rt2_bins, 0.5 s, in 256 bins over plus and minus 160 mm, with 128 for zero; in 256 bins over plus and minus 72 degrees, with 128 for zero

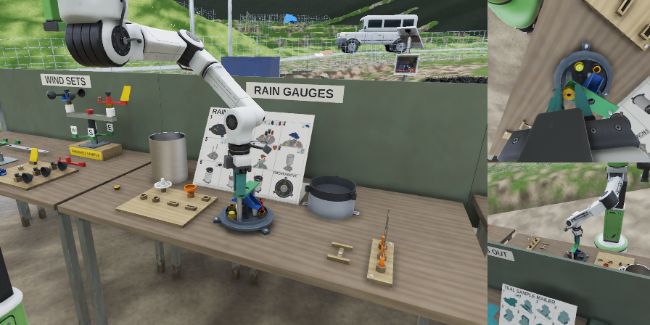R 593 -236 129, -1 0 -100, 78 63 0, 24. Base. Camera -285 -599 548, 88 35 -33, 37 -93 0

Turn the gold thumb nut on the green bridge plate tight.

0 128 128 128 128 128 93 254 128 128 128
